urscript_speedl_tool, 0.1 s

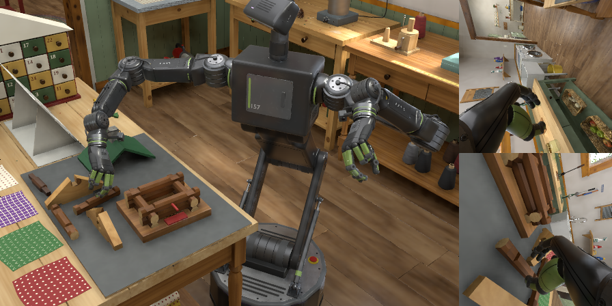R -428 984 1312, -39 85 -36, 68 0 -73, 38, tips 15 20 124, 24 73 126, 6 74 125, -10 40 66, -22 39 59. L 359 738 1062, 42 71 -57, 81 0 59, 35, tips 15 -22 124, 24 -72 126, 6 -72 125, -10 -40 66, -21 -39 59. Base. Camera 1049, 0 54 84, 100 0 0

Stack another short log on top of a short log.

speedl(in_tool([0.050, 0.004, 0.074, 0.00, 0.00, 0.00]), a=5) # right
rq_move(153) # right
set_thumb([0.000, 0.000, 0.000]) # right
set_index([0.000, 0.000, 0.000]) # right
set_middle([0.000, 0.000, 0.000]) # right
set_ring([0.000, 0.000, 0.000]) # right
set_little([0.000, 0.000, 0.000]) # right
speedl(in_tool([0.000, 0.000, 0.000, 0.00, 0.00, 0.00]), a=5) # left
rq_move(162) # left
set_thumb([0.000, 0.000, 0.000]) # left
set_index([0.000, 0.000, 0.000]) # left
set_middle([0.000, 0.000, 0.000]) # left
set_ring([0.000, 0.000, 0.000]) # left
set_little([0.000, 0.000, 0.000]) # left
set_base([0.000, 0.000, 0.00])
